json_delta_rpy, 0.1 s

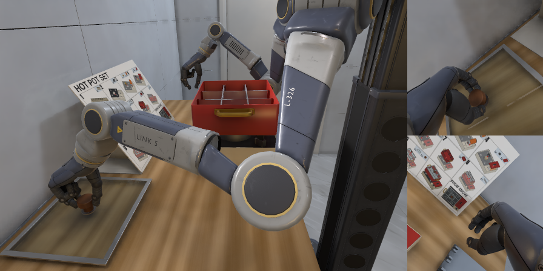R 463 -348 143, 0 0 -100, 96 26 0, 14, tips 15 32 125, 24 61 126, 6 61 125, -10 40 66, -22 39 60. L 561 286 39, 0 0 -100, -100 -6 0, 29, tips 16 -24 124, 24 -68 125, 6 -68 125, -10 -41 57, -21 -41 52. Base. Camera 190 653 399, 21 -88 -43, -98 -21 -5

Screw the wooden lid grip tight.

{"left": {"position": {"x": 0.4, "y": 0.9, "z": 0.0}, "rotation": {"roll": 0.1, "pitch": 0.0, "yaw": -1.6}, "grip": 0.15, "thumb": {"thumb_x": 0.7, "thumb_y": -1.7, "thumb_z": -1.0}, "index": {"index_x": -0.7, "index_y": 1.2, "index_z": -0.1}, "little": {"little_x": -0.4, "little_y": -1.3, "little_z": -1.3}}}
